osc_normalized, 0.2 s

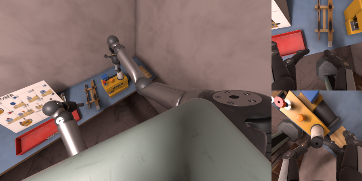R 694 -128 275, -1 1 -100, 86 -51 -1, 29, tips 0 -24 144, 23 78 145, 0 23 146, -23 85 142. L 526 266 202, 41 -4 -91, -10 -99 0, 40, tips 0 30 145, 23 -102 129, 0 -28 146, -23 -103 129. Base. Camera 119 -28 843, 47 -22 -85, -41 -91 0

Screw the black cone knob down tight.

[0.007, -0.002, 0.001, -0.006, 0.001, -0.544, 0.77, 0.000, 0.000, 0.000, 0.000, 0.000, 0.000, 0.000, 0.000, 0.000, 0.000, 0.000, 0.000, 0.000, 0.000, 0.000, 0.000, 0.000, 0.000, 0.36, 0.000, 0.000, 0.000, 0.000, 0.000, 0.000, 0.000, 0.000, 0.000, 0.000, 0.000, 0.000, 0.000, 0.000, 0.000]
